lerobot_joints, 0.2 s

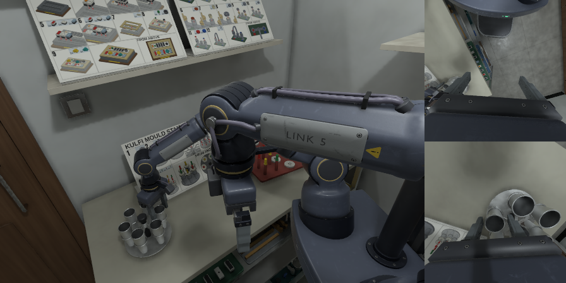R joints 13 54 13 63 -34 66 43, 611 -286 100, 0 0 -100, 56 83 0, 54. L joints -41 20 0 86 -15 88 43, 377 24 376, 0 0 -100, 0 100 0, 110. Torso joints 586. Base. Camera 424 317 727, -5 -86 -51, -99 11 -9
{"right_j1.pos": 13.4, "right_j2.pos": 54.1, "right_j3.pos": 13.0, "right_j4.pos": 62.5, "right_j5.pos": -33.7, "right_j6.pos": 65.8, "right_j7.pos": 42.7, "right_grip.pos": 49, "left_j1.pos": -41.1, "left_j2.pos": 20.0, "left_j3.pos": -0.1, "left_j4.pos": 85.6, "left_j5.pos": -15.0, "left_j6.pos": 88.0, "left_j7.pos": 43.3, "left_grip.pos": 100, "t1.pos": 586.1, "forward.pos": 0.0, "left.pos": 0.0, "turn_left.pos": 0.0}

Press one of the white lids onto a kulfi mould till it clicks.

{"right_j1.pos": 12.9, "right_j2.pos": 52.7, "right_j3.pos": 13.2, "right_j4.pos": 62.1, "right_j5.pos": -33.1, "right_j6.pos": 67.7, "right_j7.pos": 42.4, "right_grip.pos": 50, "left_j1.pos": -41.1, "left_j2.pos": 20.0, "left_j3.pos": -0.1, "left_j4.pos": 85.6, "left_j5.pos": -15.0, "left_j6.pos": 87.9, "left_j7.pos": 43.3, "left_grip.pos": 100, "t1.pos": 586.2, "forward.pos": 0.0, "left.pos": 0.0, "turn_left.pos": 0.0}
